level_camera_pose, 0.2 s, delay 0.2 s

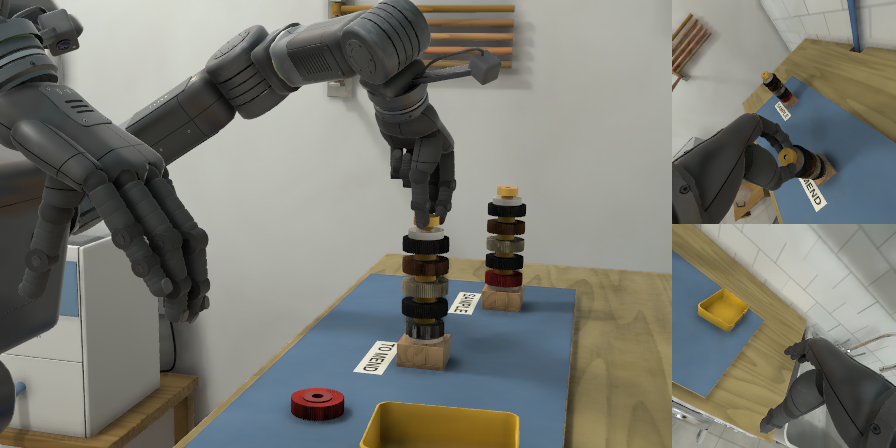R -147 150 577, 0 100 0, 96 0 -27, 96, tips 15 -12 123, 21 106 124, 4 106 125, -13 107 122, -28 104 102. L 108 172 1024, 0 100 0, -43 0 -90, 20, tips 16 -28 124, 24 -63 125, 6 -64 125, -10 -43 56, -22 -41 51. Camera 1233, 0 18 98, 100 -1 0
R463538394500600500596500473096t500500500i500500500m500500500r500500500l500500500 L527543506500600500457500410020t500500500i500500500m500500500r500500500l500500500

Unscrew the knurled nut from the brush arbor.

L527543506500600500445500417022t500501500i500499500m501499500
